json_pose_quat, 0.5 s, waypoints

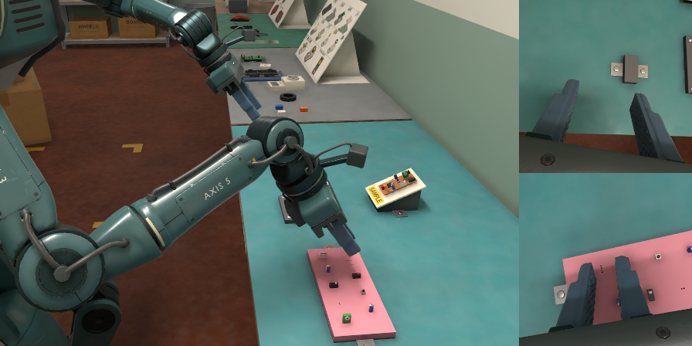R 553 -245 66, 56 -7 -83, -14 -99 -1, 20. L 502 170 133, 57 -17 -81, -28 -96 1, 50. Base. Camera 279 -791 494, 21 86 -46, 97 -23 1
{"right": {"position": [0.553, -0.245, 0.066], "rotation": [0.018, 0.953, -0.069, 0.294], "gripper": 0.020}, "left": {"position": [0.502, 0.170, 0.133], "rotation": [0.047, 0.941, -0.132, 0.308], "gripper": 0.050}, "base": [0.000, 0.000, 0.000]}

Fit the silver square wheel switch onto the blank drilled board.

{"right": {"position": [0.558, -0.303, 0.052], "rotation": [0.019, 0.953, -0.069, 0.294]}}
